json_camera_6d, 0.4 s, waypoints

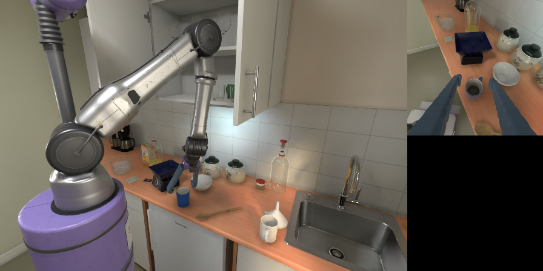R -129 306 1145, -23 63 74, 91 -13 39, 119. Camera 1652, 0 -95 -30
{"arm": {"position": [-0.129, 0.306, 1.145], "rotation": [-0.338, -0.768, 0.544, 0.912, -0.126, 0.390], "gripper": 0.119}}

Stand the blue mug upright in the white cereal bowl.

{"arm": {"position": [-0.126, 0.346, 1.145], "rotation": [-0.338, -0.768, 0.544, 0.912, -0.125, 0.390], "gripper": 0.119}}
